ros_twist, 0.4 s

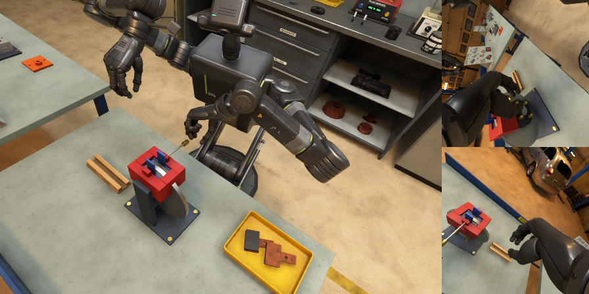R 478 -100 391, 0 1 -100, 100 -8 0, 15, tips 15 32 124, 23 62 125, 6 62 126, -10 41 65, -21 39 59. L 415 79 257, 34 -4 -94, 14 99 0, 21, tips 15 -29 124, 24 -65 125, 6 -65 125, -10 -40 66, -21 -39 60. Base. Camera 882 351 828, -62 -25 -74, -48 87 10

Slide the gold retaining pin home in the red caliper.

right_twist: {linear: {x: 0.001, y: -0.001, z: 0.000}, angular: {x: 0.00, y: 0.00, z: 0.00}}
right_gripper: {position: 0.015}
right_thumb: {thumb_x: 0.000, thumb_y: 0.000, thumb_z: 0.000}
right_index: {index_x: 0.000, index_y: 0.000, index_z: 0.000}
right_middle: {middle_x: 0.000, middle_y: 0.000, middle_z: 0.000}
right_ring: {ring_x: 0.000, ring_y: 0.000, ring_z: 0.000}
right_little: {little_x: 0.000, little_y: 0.000, little_z: 0.000}
left_twist: {linear: {x: 0.045, y: -0.004, z: -0.003}, angular: {x: 0.00, y: 0.00, z: 0.00}}
left_gripper: {position: 0.021}
left_thumb: {thumb_x: 0.000, thumb_y: 0.000, thumb_z: 0.000}
left_index: {index_x: 0.000, index_y: 0.000, index_z: 0.000}
left_middle: {middle_x: 0.000, middle_y: 0.000, middle_z: 0.000}
left_ring: {ring_x: 0.000, ring_y: 0.000, ring_z: 0.000}
left_little: {little_x: 0.000, little_y: 0.000, little_z: 0.000}
cmd_vel: {linear: {x: 0.000, y: 0.000}, angular: {z: 0.000}}
